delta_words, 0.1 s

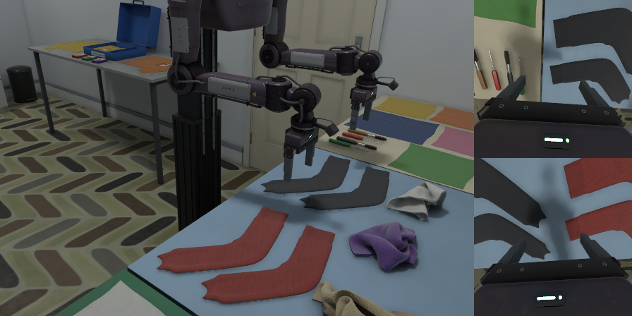R 184 511 964, 0 100 0, -61 0 -79, 110. L 440 480 1269, 0 100 0, -61 0 -79, 110. Base. Camera 1425, 1 45 90, 100 -2 0

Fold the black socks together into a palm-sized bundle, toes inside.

R right 4 up 3 away 2 cw 3 close 12 L right 4 up 1 near 8 ccw 1 close 12 B500500500
